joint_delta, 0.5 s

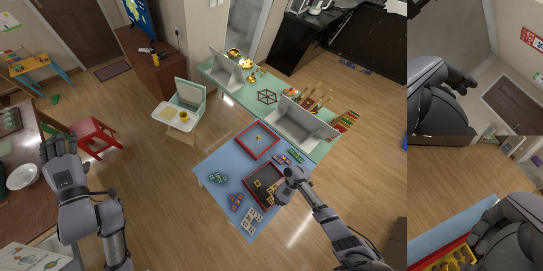R joints -17 39 87 64 -99 -142, 182 -459 83, 2 3 -100, -74 67 0, 21, tips 15 29 124, 22 66 125, 5 64 125, -12 41 58, -28 39 53. L joints -8 12 137 -27 -37 19, 483 344 549, 82 33 -46, -51 6 -86, 96, tips 15 12 123, 26 -105 124, 5 -106 125, -16 -106 122, -40 -102 103. Torso joints 649. Base. Camera 223 -15 963, 47 -11 -88, -23 -97 0

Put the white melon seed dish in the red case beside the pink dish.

R384391694421527680508t500497500i501503500m500505500r500499508l500499506 L500502500499499502500 B500500500
